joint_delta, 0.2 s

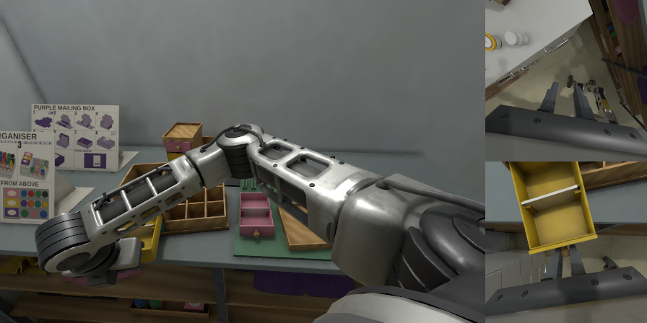R joints 85 15 -101 96 63 -88 117, 466 -46 929, 32 -20 -92, -54 -84 -1, 15. L joints 103 67 -78 102 101 -113 38, 400 341 1158, 0 0 -100, 0 -100 0, 30. Torso joints 462. Base. Head -43 31. Camera 106 -61 1358, 63 -58 -52, -68 -73 0

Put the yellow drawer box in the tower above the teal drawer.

R497485504466502494505485 B500500500 E500500
